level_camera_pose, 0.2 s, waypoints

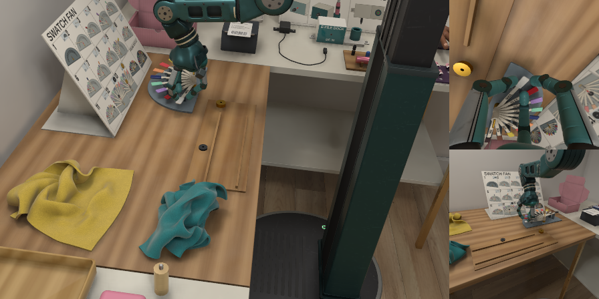R -71 711 1201, -15 99 4, -98 -16 13, 26, tips 0 -22 152, 18 10 152, -19 11 153. Base. Camera 766, 4 60 80, 100 -7 0
R482678550485599504402484513026t500500500i500500500m500500500 B500500500

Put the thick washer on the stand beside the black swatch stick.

R487678530490599502417490556026m500500499 B500500501
